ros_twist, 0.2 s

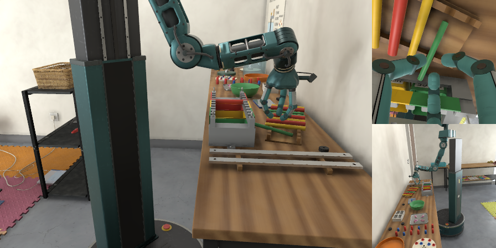R 358 316 81, -6 4 -100, 28 -96 -6, 26, tips 0 -21 152, 18 11 152, -18 10 152. Base. Camera 770 -505 355, -67 66 -33, 70 71 -1

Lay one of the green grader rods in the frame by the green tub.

twist: {linear: {x: 0.018, y: 0.000, z: -0.010}, angular: {x: 0.01, y: 0.36, z: -0.91}}
gripper: {position: 0.026}
thumb: {thumb_x: 0.000, thumb_y: 0.000, thumb_z: 0.000}
index: {index_x: 0.000, index_y: 0.000, index_z: 0.000}
middle: {middle_x: 0.000, middle_y: 0.000, middle_z: 0.000}
cmd_vel: {linear: {x: 0.000, y: 0.000}, angular: {z: 0.00}}
